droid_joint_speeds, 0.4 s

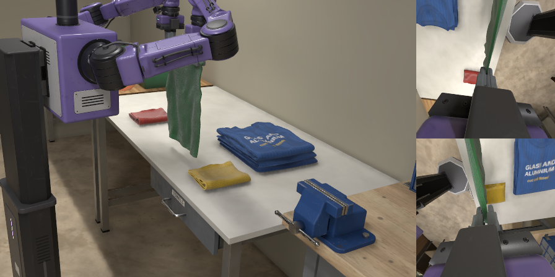R joints 107 33 95 98 -28 -127 32, 464 -86 1199, 0 0 -100, 99 -14 0, 12. L joints 98 39 105 96 -27 -140 15, 498 154 1200, 0 0 -100, -99 13 0, 3. Torso joints 838. Base. Camera -453 -1355 1546, 56 74 -37, 80 -59 5

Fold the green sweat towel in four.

[-0.05, -0.14, -0.02, 0.07, -0.12, 0.14, 0.10, 0.93, -0.10, 0.29, 0.03, 0.26, -0.07, 0.07, -0.10, 1.00, 0.000, 0.000, 0.000, 0.000]
